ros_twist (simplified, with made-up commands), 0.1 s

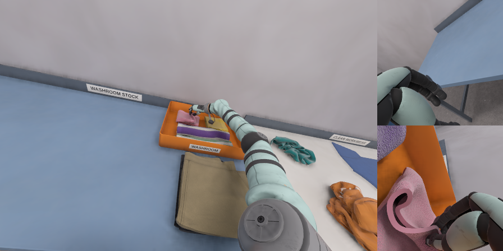R 644 -638 853, 48 -23 -85, 79 54 31, 1, tips 13 33 105, 18 48 106, 3 45 105. L 500 401 1014, 18 0 -98, -98 1 -18, 36, tips 13 -15 105, 17 -63 105, 3 -63 105. Base. Head -46 23. Camera 214 -67 1246, 50 -66 -56, -68 -70 21

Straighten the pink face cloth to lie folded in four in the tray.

right_twist: {linear: {x: 0.008, y: 0.004, z: 0.032}, angular: {x: -0.09, y: 0.12, z: 0.00}}
right_gripper: {position: 0.000}
right_thumb: {thumb_x: 0.000, thumb_y: 0.000, thumb_z: 0.000}
right_index: {index_x: 0.000, index_y: 0.000, index_z: 0.000}
right_middle: {middle_x: 0.000, middle_y: 0.000, middle_z: 0.000}
left_twist: {linear: {x: 0.000, y: 0.000, z: 0.000}, angular: {x: 0.00, y: 0.00, z: 0.00}}
left_gripper: {position: 0.036}
left_thumb: {thumb_x: 0.000, thumb_y: 0.000, thumb_z: 0.000}
left_index: {index_x: 0.000, index_y: 0.000, index_z: 0.000}
left_middle: {middle_x: 0.000, middle_y: 0.000, middle_z: 0.000}
cmd_vel: {linear: {x: 0.000, y: 0.000}, angular: {z: 0.00}}
head: {pan: 0.00, tilt: 0.00}
